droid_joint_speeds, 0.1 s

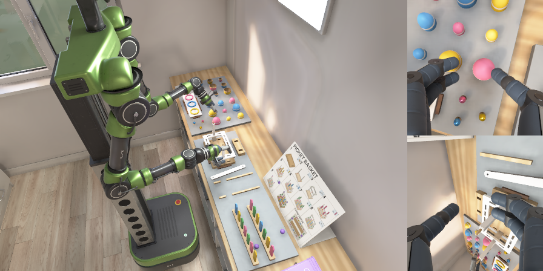R joints -16 -30 114 87 4 100, 455 -116 982, 66 22 -71, -72 -7 -69, 43, tips 0 -31 145, 12 30 146, -12 30 147. L joints 27 0 92 40 -81 57, 530 366 905, 45 18 -87, 16 -98 -12, 43, tips 0 31 145, 12 -30 146, -12 -29 146. Torso joints 769. Base. Camera 178 -983 2070, 13 69 -71, 96 -26 -7

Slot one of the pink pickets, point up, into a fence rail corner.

[0.69, 0.18, 0.00, -1.17, -0.83, 0.96, 0.65, 0.000, 0.000, 0.000, 0.000, 0.000, 0.000, 0.000, 0.000, 0.000, 0.00, 0.00, 0.00, 0.00, 0.00, 0.00, 0.65, 0.000, 0.000, 0.000, 0.000, 0.000, 0.000, 0.000, 0.000, 0.000, 0.000, 0.000, 0.000, 0.00]
